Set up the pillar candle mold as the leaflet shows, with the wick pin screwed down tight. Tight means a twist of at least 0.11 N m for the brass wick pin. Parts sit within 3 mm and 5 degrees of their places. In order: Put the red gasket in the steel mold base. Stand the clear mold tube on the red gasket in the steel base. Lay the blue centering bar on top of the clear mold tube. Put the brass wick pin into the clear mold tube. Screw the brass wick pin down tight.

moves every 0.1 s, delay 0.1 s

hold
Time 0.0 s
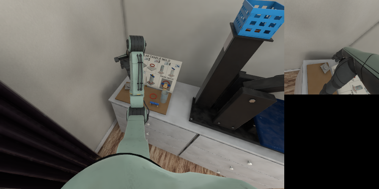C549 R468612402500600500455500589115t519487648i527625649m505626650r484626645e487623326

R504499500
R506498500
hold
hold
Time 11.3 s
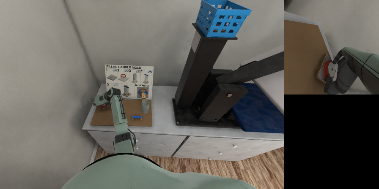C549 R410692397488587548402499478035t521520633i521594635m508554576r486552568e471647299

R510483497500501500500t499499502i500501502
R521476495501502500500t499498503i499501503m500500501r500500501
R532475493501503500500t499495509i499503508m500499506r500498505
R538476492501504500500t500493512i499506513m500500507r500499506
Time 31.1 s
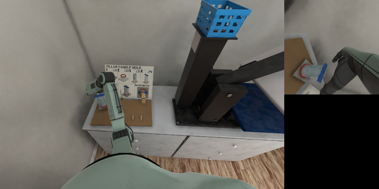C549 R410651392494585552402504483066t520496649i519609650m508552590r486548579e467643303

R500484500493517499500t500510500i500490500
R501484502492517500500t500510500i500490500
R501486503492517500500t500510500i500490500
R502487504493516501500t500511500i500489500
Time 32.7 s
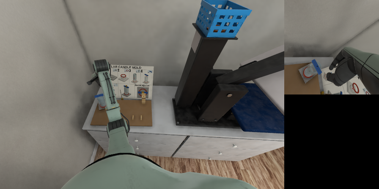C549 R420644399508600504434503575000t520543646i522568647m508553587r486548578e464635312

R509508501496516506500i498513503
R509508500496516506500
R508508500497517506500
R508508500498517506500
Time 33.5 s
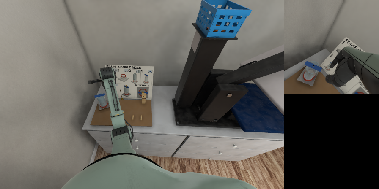C549 R427651399486599495480502598016t519532649i520580650m508553589r486548580e468642305

R509509498499517507500
R508509497500517507500
R508509497500517507500
R508509497501517507500
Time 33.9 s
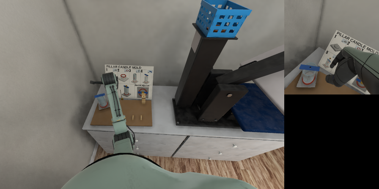C549 R430655398474597500506502600016t519532649i520580650m508553589r486548580e470647299

R508509497501516507500
R507509496502516507500
R507509496502517507500
R508510496503517507500
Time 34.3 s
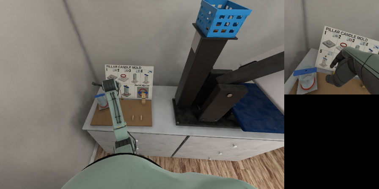C549 R433659397464593510531502595016t519532649i520580650m508553589r486548580e472652291

R508510496503517506500
R507510497503517506500
R506510497504517506500
R507511497504516506500
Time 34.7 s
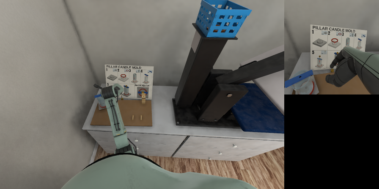C549 R437663396460588525554501584016t519532649i520580650m508553589r486548580e473656284

R507511497505516506500
R506511497505517505500
R506511497505517504500
R505512498506517504500
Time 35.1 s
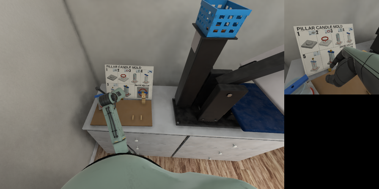C549 R440667395461582541574501568016t519532649i520580650m508553589r486548580e474659277

R505513499506517504500
R505512500507517504500
R505512501507517504500
R504513502507517503500
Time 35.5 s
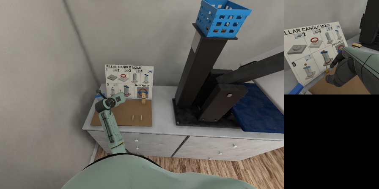C549 R442672396469575558588501547016t519532649i520580650m508553589r486548580e473660273

R504512503507517502500
R503512504507517502500
R502513506507517502500
R501513508507517502500
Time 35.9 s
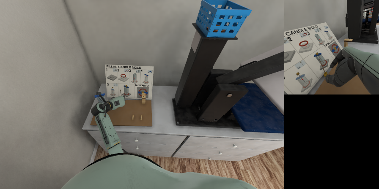C549 R444678399483567572597500522016t519532649i520580650m508553589r486548580e469658275

R501512509507517501500
R500511510506515500500
R500511510505512500500
R500509508504509500500
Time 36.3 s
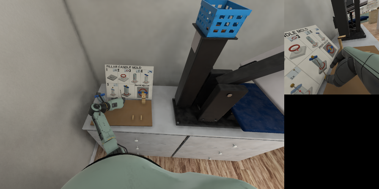C549 R445683403500559581600500500016t519532649i520580650m508553589r486548580e462654283

R500506506502506500500
hold
R500500501
R501500500500500500500
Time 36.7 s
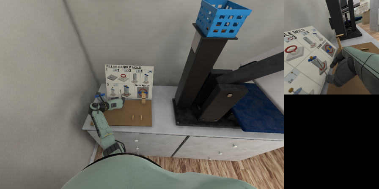C549 R445684405504557582600500495016t519532649i520580650m508553589r486548580e460651286

hold
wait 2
R500505507
R501510514
R501510515
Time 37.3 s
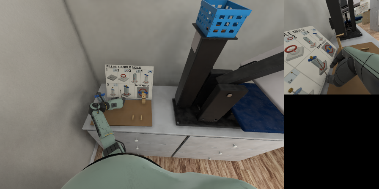C549 R446686407505557582600500494016t519532649i520580650m508553589r486548580e459650289

R501508512
R501506509
R501505508
hold
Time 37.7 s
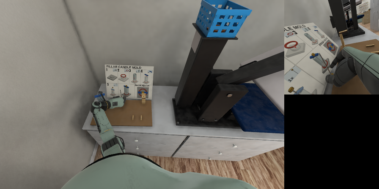C549 R446689412505557582600500494016t519532649i520580650m508553589r486548580e457647293

hold
hold
R500500500t501503500i500499500
Rt500507500i500496500
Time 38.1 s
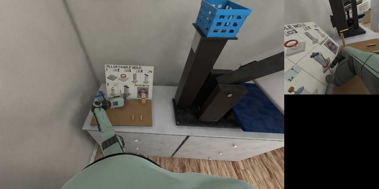C549 R446690413505557582600500495016t519532649i520580650m508553589r486548580e457647293

hold
Rt500505500i500496500
Rt500504500i500496500
Rt500504500i500496500
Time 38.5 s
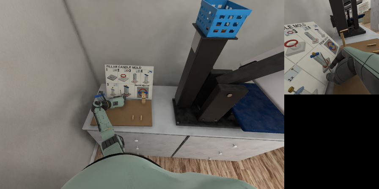C549 R446690413505557582600500495006t519539649i521576650m508553589r486548580e457647293

Rt500504500i501495500
Rt500505500i501495500
Rt500505500i501495500
Rt500505500i500495500
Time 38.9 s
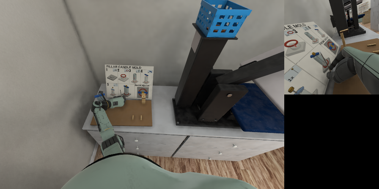C549 R446690413505557582600500495000t520544649i522570650m508553589r486548580e457647293

Rt500505500i500495500
Rt500500499i501495500
Rt500506498i501494498m500500499r500500499
Rt501513495i502488495m500500496r500500496
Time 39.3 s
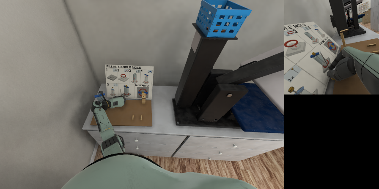C549 R446690413505557582600500495000t520546649i522566651m508553589r486548580e457647294

Rt502520493i503485493
Rt502515495i502488495m500500496r500500496
Rt501505498i500496498m500500496r500500497
Rt502507498i501493498m500500496r500500497
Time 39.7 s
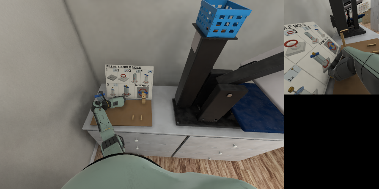C549 R446690413505557582600500495000t519552647i523563649m508553584r486548575e457647294

R500499500t502509497i501491497m500500496r500501497
R500496500t503511496i502488496m500500496r500501497
R500492500t503514495i502486494m500500496r500501497
R500488500t504515495i503485494m500500497r500501497
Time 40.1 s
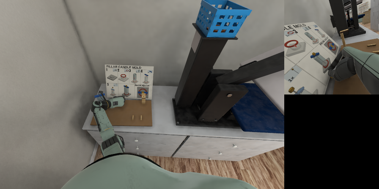C549 R446689413505557582600500495000t518551648i522564650m508553579r486549571e458647293

R500485500m500501498
R500482500497498500500t504515494m500501498r500501498
R501481499495494500500i502485494m500501499r500502499
R502480498492491500500r500501499
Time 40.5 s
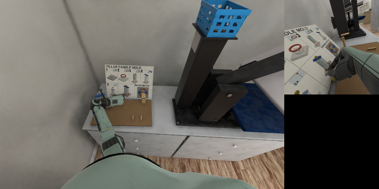C549 R446682413502560580600500497000t518551648i523563650m508554576r486551568e459648292

R502481497489489500500
R501481497488488499500
R501483495488487498500
R501484493488487498500
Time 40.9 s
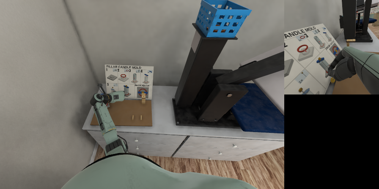C549 R446674411490572568599500514000t518551647i523563650m508554576r486552567e463650290

R501486492488487498500
R501488491487487497500
R501490490488487496500
R499492489488487495500
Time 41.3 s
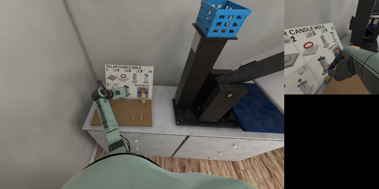C549 R446668406481584551594500534000t518551647i523563650m508554576r486552567e465651291

R499494489488487495500
R500495489489487494500
R500496489489487494500
R499497488489487493500
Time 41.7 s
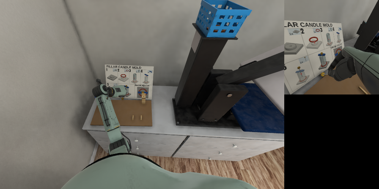C549 R446667400481593532586500552000t518551647i523563650m508554576r486552567e466650292

R499499488489487493500
R498500488490488492500
R498501489491488492500
R498502489491487491500
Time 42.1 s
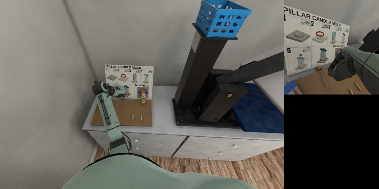C549 R446666394488598514574500567000t518551647i523563650m508554576r486552567e465649293

R498503488491487491500
R498504488491487491500
R498505489492487490500
R498506489493488490500
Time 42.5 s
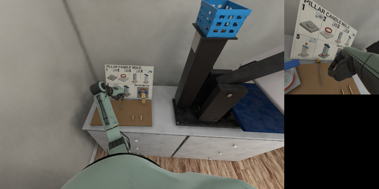C549 R446668389501600499559500581000t518551647i523563650m508554576r486552567e464649293

R497508488493488489500
R497509488494487489500
R498510489494487489500
R497511490495487489500
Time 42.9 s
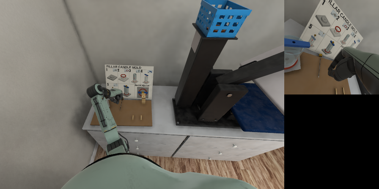C549 R445671383519598492542500591000t518551647i523563650m508554576r486552567e463651290

R497512491496487488500
R498514491496488488500
R497515492497488488500
R497517493498487488500
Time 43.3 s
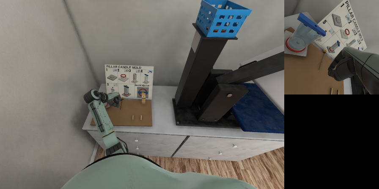C549 R445677379538592491524500597000t518551647i523563650m508554576r486552567e462653285

R498518493498487488500
R499517495498489489500
R498516497499491491500
R498514498500493494500
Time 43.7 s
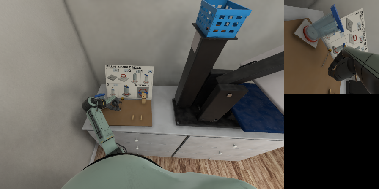C549 R445684377555583497506500600000t518551647i523563650m508554576r486552567e463655280

R500511499500496497500
R500507499
hold
hold
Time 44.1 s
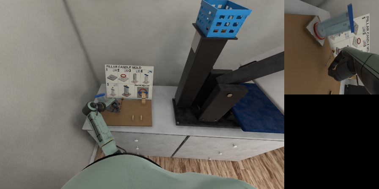C549 R445688377559581499501500600000t518551647i523563650m508554576r486552567e464656278

R500500500
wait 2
R500491500500497500500
R500481501500493500500t502505498i500494497m500499503r500499503
R500477502501488500500t502488501i498510500m500499507r500499506
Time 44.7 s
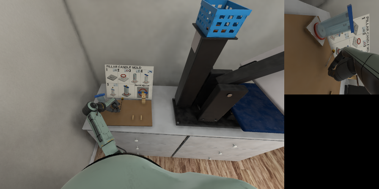C549 R445685377559581501497500600000t518551647i523563650m508554576r486552567e464656277

R501477503501485500500t502476502i497521501m500498510r500497511
R502479505500483500500t501477501i497521501m500499510
R502480508499482500500m500500506r500499506
R501482510499482500500r500500502
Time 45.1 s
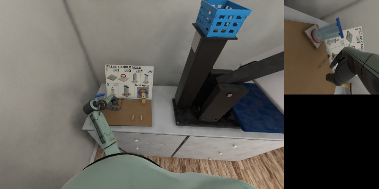C549 R445675379557581516473500596020t519529649i520584650m508552588r487548578e468658275

R502485512500482500500t500499500
R502488514500482500500m500500501
R502490515500483501500
R502493516500483501500
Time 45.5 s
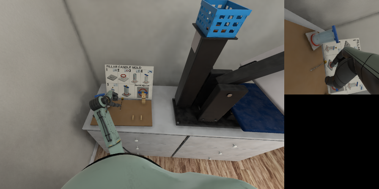C549 R445669386550581530448501585024t519526649i520586650m508552589r486548580e472658277

R503496517500482500500
R503498517500482500500
R503500518500482501500
R503503518500482501500
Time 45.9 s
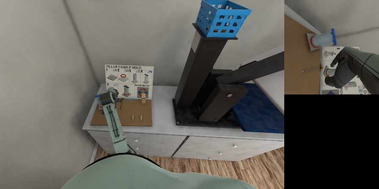C549 R446668393540581542427501568024t519526649i520586650m508552590r486548580e475657281

R503505518500482501500
R503508517500482501500
R503510516500482501500
R503513515500482500500
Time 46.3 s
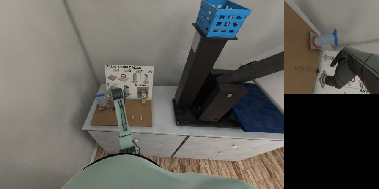C549 R446670402527581552411500545024t519526649i520586650m508552590r486548580e479655287

R503515514500483500500
R503517513500483501500
R503519512500482501500
R503518510500484500500
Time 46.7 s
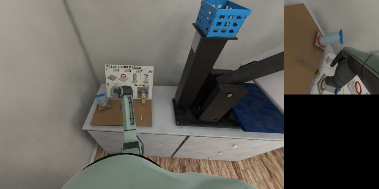C549 R447677408512581557402500520024t519526649i520586650m508552590r486548580e482652293

R502517507500487500500
R501515505500491501500
R501513503499495500500
R500507502
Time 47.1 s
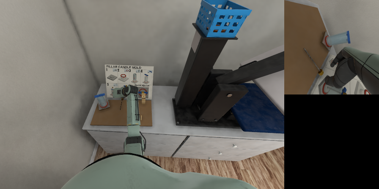C549 R447685411501581558400500503024t519526649i520586650m508552590r486548580e484650297

R500502500500500500500
hold
hold
hold
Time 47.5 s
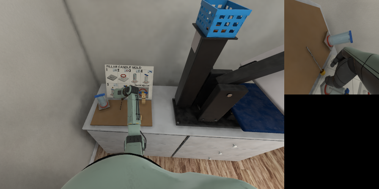C549 R447686411501582558400500502024t519526649i520586650m508552590r486548580e484650297

hold
R500507503
R500515506
R500518506499501500500
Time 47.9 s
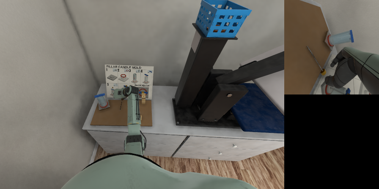C549 R447689413501582558400500502024t519526649i520586650m508552590r486548580e484649298

R500517505
R500514504
R500510502
R500505501
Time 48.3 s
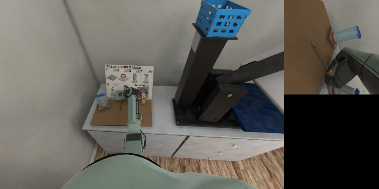C549 R447695414502582557400500503024t519526649i520586650m508552590r486548580e484648300

hold
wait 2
Rt500504500i500496500
Rt500507500i500493500
Rt500510500i501490500
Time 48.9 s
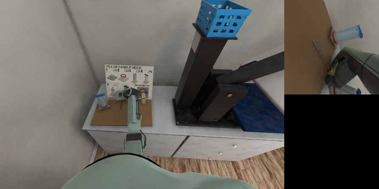C549 R447696414502582557400500503021t519528649i520584650m508552590r486548580e484648300

Rt500510500i501490500
Rt500507500i501495500
Rt501503499i501495499m500500499r500500499
Rt501509497i502489497m500500496r500500497
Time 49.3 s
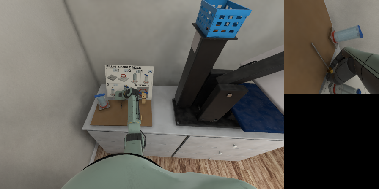C549 R447696414502582557400500503008t519537649i521576651m508552590r486548580e484648300

Rt502515495i503483494r500500496
Rm500500496r500500496
Rt501516495i502483494m500500496r500500497
Rm500500496r500500497
